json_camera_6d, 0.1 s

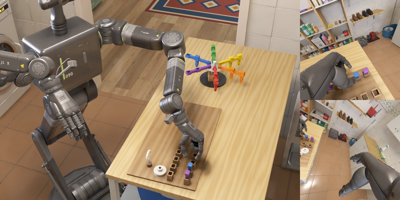R -260 86 1450, 3 77 63, 68 45 -58, 96, tips 15 -12 123, 21 106 124, 4 106 125, -13 107 122, -28 104 102. L 163 219 1685, -7 94 34, -95 -17 25, 17, tips 15 -24 124, 15 -69 125, 6 -43 74, -10 -40 66, -21 -39 60. Base. Camera 1352, -3 -78 -63
{"right": {"position": [-0.260, 0.086, 1.450], "rotation": [0.733, -0.447, 0.513, 0.680, 0.448, -0.581], "gripper": 0.096, "thumb": [0.015, -0.012, 0.123], "index": [0.021, 0.106, 0.124], "middle": [0.004, 0.106, 0.125], "ring": [-0.013, 0.107, 0.122], "little": [-0.028, 0.104, 0.102]}, "left": {"position": [0.163, 0.219, 1.685], "rotation": [-0.296, 0.308, -0.904, -0.952, -0.168, 0.254], "gripper": 0.017, "thumb": [0.015, -0.024, 0.124], "index": [0.015, -0.069, 0.125], "middle": [0.006, -0.043, 0.074], "ring": [-0.010, -0.040, 0.066], "little": [-0.021, -0.039, 0.060]}, "base": [0.000, 0.000, 0.000]}

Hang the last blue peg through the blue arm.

{"right": {"position": [-0.260, 0.087, 1.451], "rotation": [0.733, -0.447, 0.512, 0.680, 0.449, -0.580], "gripper": 0.096, "thumb": [0.015, -0.012, 0.123], "index": [0.021, 0.106, 0.124], "middle": [0.004, 0.106, 0.125], "ring": [-0.013, 0.107, 0.122], "little": [-0.028, 0.104, 0.102]}, "left": {"position": [0.160, 0.239, 1.687], "rotation": [-0.304, 0.306, -0.902, -0.949, -0.178, 0.259], "gripper": 0.017, "thumb": [0.015, -0.024, 0.124], "index": [0.015, -0.069, 0.125], "middle": [0.006, -0.043, 0.075], "ring": [-0.010, -0.040, 0.066], "little": [-0.021, -0.039, 0.060]}, "base": [0.000, 0.000, 0.000]}
